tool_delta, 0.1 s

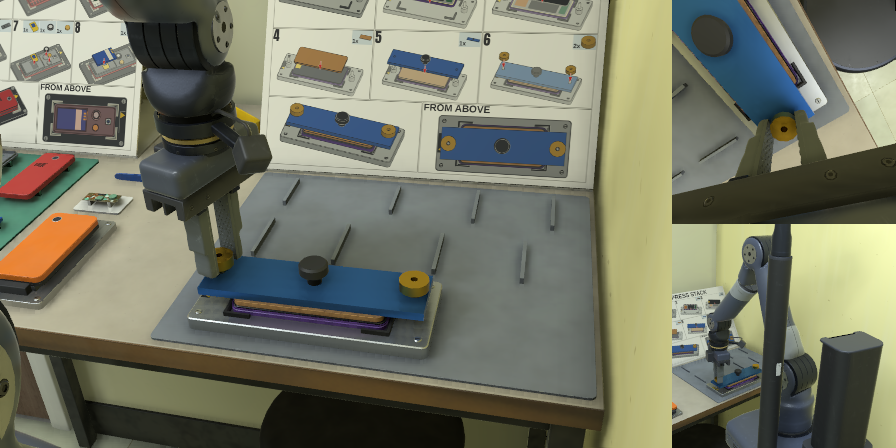R -135 402 604, 0 100 0, -54 0 -84, 25. Base. Camera 458, -3 53 85, 100 6 0

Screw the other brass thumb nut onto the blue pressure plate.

R500500500500499554475 B500500500
